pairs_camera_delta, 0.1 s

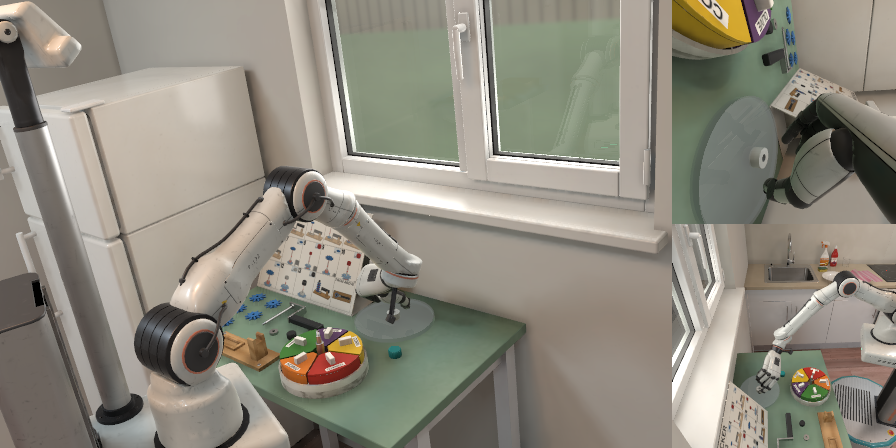R 150 213 1872, 44 41 80, -84 -13 53, 43, tips 21 22 177, 22 111 178, 9 62 105, -14 57 94, -30 55 85. Base. Camera 957, -15 -92 -36

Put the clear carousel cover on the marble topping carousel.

position x=+0 y=+0 z=+0 rotation rx=+0.3 ry=+0.2 rz=-0.1 grip=+1 thumb thumb_x=+0 thumb_y=+0 thumb_z=+0 middle middle_x=+0 middle_y=+0 middle_z=+0 ring ring_x=+0 ring_y=+0 ring_z=-1 little little_x=+0 little_y=+0 little_z=+0 | base forward=+0 left=+0 turn_left=+0.0
